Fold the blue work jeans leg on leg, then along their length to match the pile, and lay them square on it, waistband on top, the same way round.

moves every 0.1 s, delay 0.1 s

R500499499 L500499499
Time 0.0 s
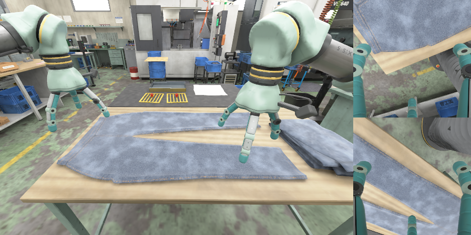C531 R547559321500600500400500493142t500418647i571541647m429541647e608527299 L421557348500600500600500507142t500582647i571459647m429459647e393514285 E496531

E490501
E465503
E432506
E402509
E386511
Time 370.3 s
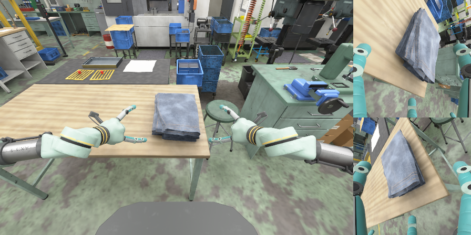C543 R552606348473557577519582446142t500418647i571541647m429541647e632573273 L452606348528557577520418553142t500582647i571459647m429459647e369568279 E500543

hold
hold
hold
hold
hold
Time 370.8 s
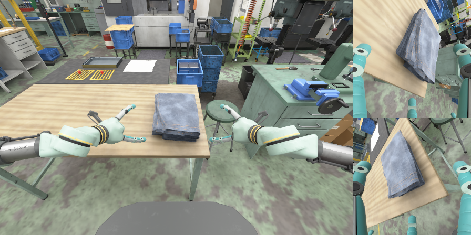C543 R552605348473557577519582446142t500418647i571541647m429541647e632573273 L452606348528557577520418553142t500582647i571459647m429459647e369567279 E500543

hold
hold
hold
hold
hold
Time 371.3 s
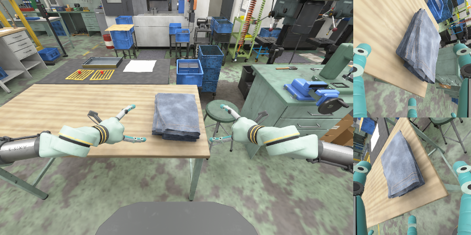C543 R552605348473557577519582446142t500418647i571541647m429541647e632573273 L452606348528557577520418553142t500582647i571459647m429459647e369568279 E500543

done
